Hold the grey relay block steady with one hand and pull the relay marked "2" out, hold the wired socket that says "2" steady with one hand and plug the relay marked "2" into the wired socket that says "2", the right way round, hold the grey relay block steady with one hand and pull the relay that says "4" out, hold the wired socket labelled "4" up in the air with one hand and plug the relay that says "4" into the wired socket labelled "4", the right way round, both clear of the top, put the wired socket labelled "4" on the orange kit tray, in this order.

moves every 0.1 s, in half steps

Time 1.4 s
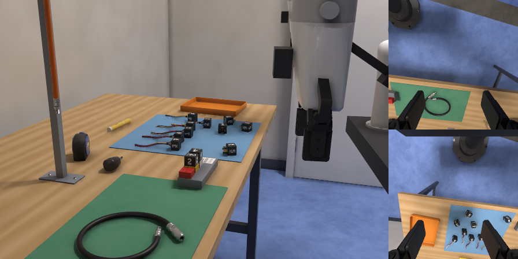C518 R583540593500600500486500401089e681475635 L540547377500600500486500401089e629473435

hold
R493506500499504502500 L496504512500506500500
R481516496496510502500 L489510529503514500500
R465530494493518502500 L477518558506528499500
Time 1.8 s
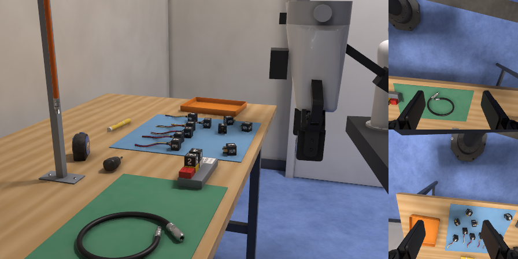C518 R581542593499600498482498402089e681474635 L538548381500600501480501402089e629473435

R448540489492526504500 L468524578508538499500
R438546489490530507500 L462528596508546499500
R434550489488532509500 L461530598510546500500
R434552489487534508500 L461530600510548500500
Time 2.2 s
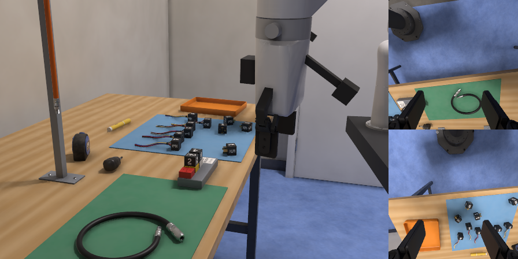C518 R569552590495600492462491408089e674471627 L531553399502600507451507413089e627473437

R432552488486534505500 L461530598512548501500
R432550488485534507500 L462530599510548503500
R432550488485534507500 L462530599512546504500
R432550488485532507500 L461530600512546504500
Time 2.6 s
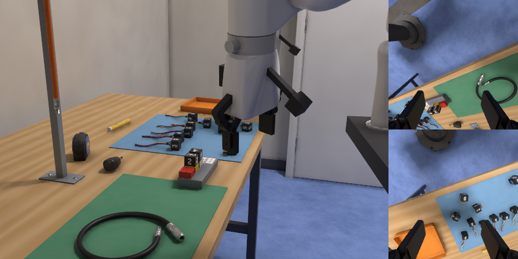C518 R556562588490598485443482420089e664470613 L523559419504599514426512434089e622475439

R429550488486532505500 L459530599512546504500
R431550489486534505500 L459530599511548505500
R430550491484534505500 L459528599512548507500
R433550490484532505500 L462530596512546507500
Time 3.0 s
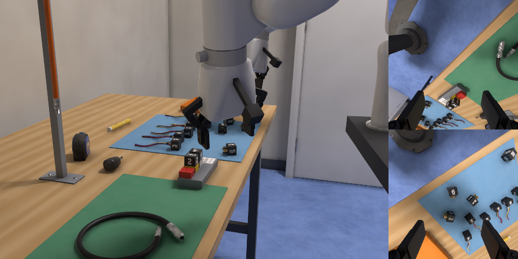C518 R543571585484596479427474437089e652473595 L515565438506598520408513463089e615478440

R435550487485530504500 L464528593511542508500
R448540489486524502500 L472524579510536507500
R460530493489518502500 L476516557508526506500
R477514498493512502500 L488510531505514504500
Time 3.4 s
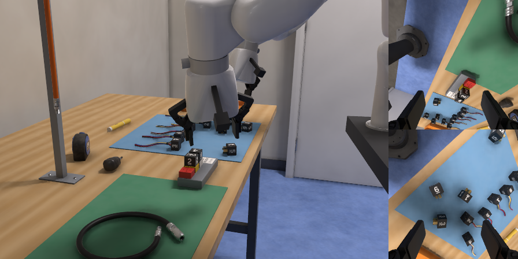C518 R533579584479594474419469451089e642479587 L510570452507597524402511485089e609481442

R491506496e494508488 L494504515
hold
R498500499 L500500497500500500500
L501500498
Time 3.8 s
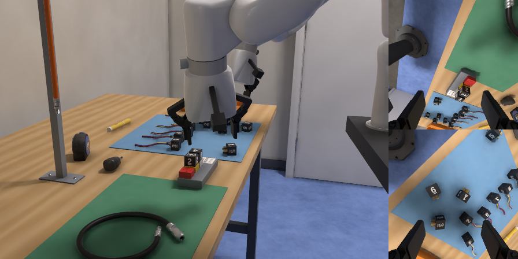C518 R533579584478594474418468453089e641480585 L510570453507597525401511487089e608482442

R499500494498500499493 L499500502500502500460
R492502477494504498500 L495506514502506501460
R484504454490510497500 L487512528502514504462
R478510422484516495500 L480518547501522506500
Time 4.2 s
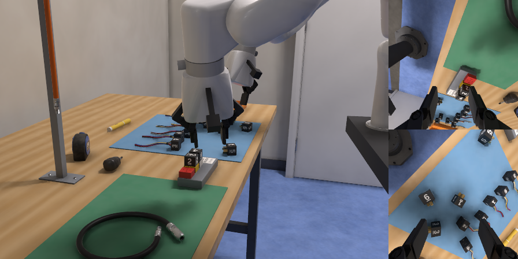C518 R531580577479593470415467458082e640481584 L508572457507597525401509493048e607483443

R474510404479520495500 L475522558501528508500
R468510395476522492500 L470522568501532508500
R468510392474524491500e474532468 L470528565501532508500
R466510391474524491500e475534467 L470524565501532508500
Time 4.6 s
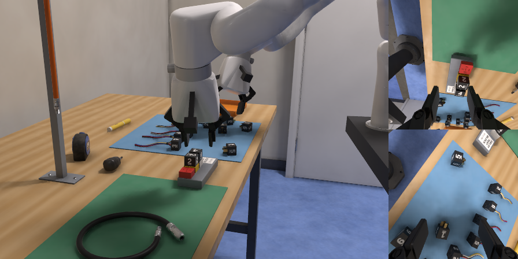C518 R524582557479588459408467477082e635486579 L502576470507597524401504515048e601487445

R470510389474522491500e475536469 L475522558501528508500
R468510392474520491500 L480516545500520507500
R469512393475520489500 L488512531501514506500
R466510391474522488500 L492504514
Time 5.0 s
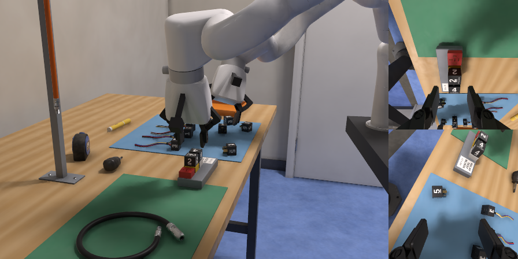C518 R518584535478582447404472496082e629493574 L498579478506597524404499528048e597491448

R466510391474522488500
R466510394475520487500
R468510392475518487500e469558475
R467510389473518485500e469566475
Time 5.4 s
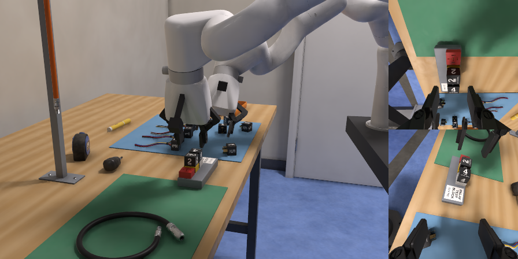C518 R512586513479575437402483513082e623504569 L498579478506597524404499528048e597492448

R469512393473518485500
R467510396473518485500
R470508409478516486500
R476506428483512490500
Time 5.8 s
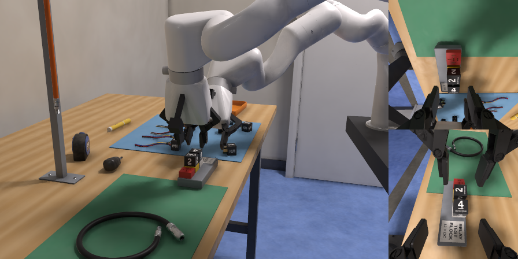C518 R506588493479566428403497525082e617518566 L498579478506597524404499528048e597491448

R484502451488508493500
R489502477
hold
R500500497
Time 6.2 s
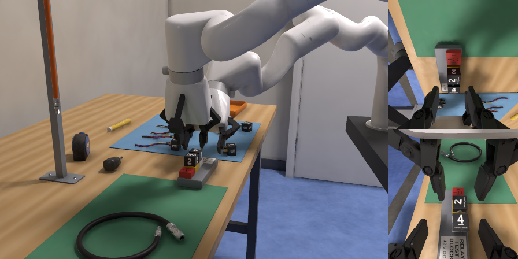C518 R505588489478564426404500528082e614525566 L499579478506597524404499528048e597491448

hold
hold
R498508493 L500510500
R493524482497500500500 L499526502498500499500
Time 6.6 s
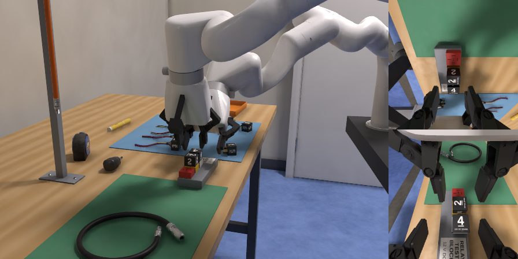C518 R504589488478564426404499528082e614525566 L498580478506597524404499528048e597492448

R493542480 L499540502
R492550487 L499542502
R496540495 L498532499
R498532499 L500528500
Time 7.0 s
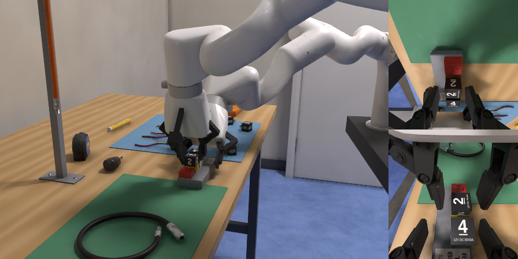C518 R503598485478563425404500528082e612535566 L498588478507597523404500528048e594494448

R501522498 L500518500
L500508500
hold
R498498499500500500460 L500500500500500500460
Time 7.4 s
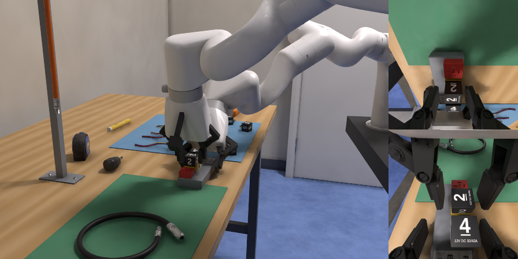C518 R503600485478563425404500528082e611537566 L498589478507597523404500528048e594495449

R500500500500500500460 L500500500500500500460
R500502500500500500460 L500500500500500500460
R500500500500500500460 L500500500500500500466
R498498499500500500460
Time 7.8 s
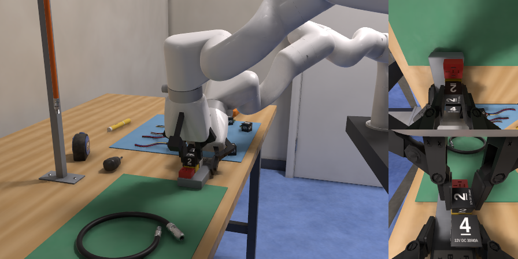C518 R503600485478563425404500528059e611537566 L498589478507597523404500528027e594495448

R500498500500500500490
R500498500500500500490
R500498500500500500490
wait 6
R498496499
hold
hold
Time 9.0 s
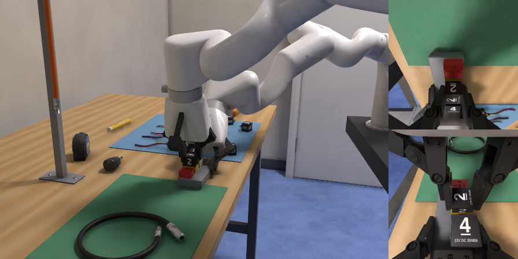C518 R503600485479563425404500528059e611537566 L498589478507597523404500528027e594495448

R500500500 L502500501
R505516504501500498500 L499494502500500503500
R510534507504500495500 L496488502
R511544508 L492482504503500500500
